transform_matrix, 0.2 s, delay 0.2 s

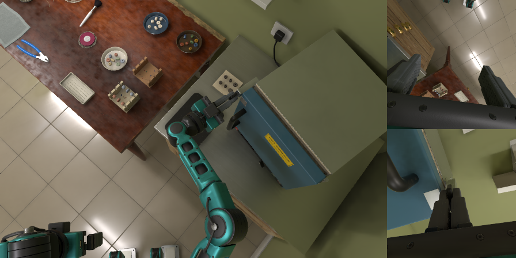R 658 -450 1196, 54 -83 -13, 84 52 15, 8. L 283 -27 1337, 0 0 -100, 0 100 0, 94. Camera 340 -304 2085, 25 -2 -97, -8 -100 0
right matrix: 0.057 0.842 0.536 0.658 0.193 0.517 -0.834 -0.450 -0.979 0.151 -0.133 1.196; gripper: 0.008
left matrix: -1.000 -0.002 0.000 0.283 -0.002 1.000 -0.002 -0.027 0.000 -0.002 -1.000 1.337; gripper: 0.094

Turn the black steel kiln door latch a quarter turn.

right matrix: -0.069 0.853 0.518 0.657 0.126 0.522 -0.843 -0.450 -0.990 0.007 -0.143 1.195; gripper: 0.000
left matrix: -1.000 -0.002 0.001 0.283 -0.002 1.000 -0.002 -0.027 -0.001 -0.002 -1.000 1.337
